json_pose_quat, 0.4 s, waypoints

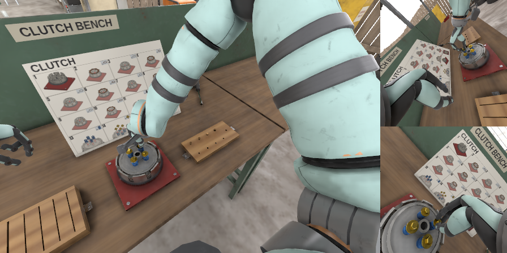R 479 -74 128, 1 1 -100, 99 15 1, 6, tips 11 28 104, 20 45 105, 4 49 105. L 477 176 222, 0 -1 -100, -61 79 -1, 5, tips 13 -27 105, 13 -52 106, 6 -37 62. Base. Head -29 41. Camera 117 -40 550, 60 -37 -71, -48 -87 5
{"right": {"position": [0.479, -0.074, 0.128], "rotation": [0.001, -0.650, -0.759, -0.006], "gripper": 0.006, "thumb": [0.011, 0.028, 0.104], "index": [0.020, 0.045, 0.105], "middle": [0.004, 0.049, 0.105]}, "left": {"position": [0.477, 0.176, 0.222], "rotation": [0.001, 0.324, -0.946, 0.004], "gripper": 0.005, "thumb": [0.013, -0.027, 0.105], "index": [0.013, -0.052, 0.106], "middle": [0.006, -0.037, 0.062]}, "base": [0.000, 0.000, 0.000], "head": [-0.509, 0.708]}

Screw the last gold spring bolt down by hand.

{"right": {"position": [0.477, -0.075, 0.127], "rotation": [0.002, -0.886, -0.464, 0.001], "gripper": 0.000, "middle": [0.004, 0.050, 0.105]}, "left": {"position": [0.478, 0.176, 0.221], "gripper": 0.006, "thumb": [0.013, -0.028, 0.105], "middle": [0.005, -0.037, 0.062]}}
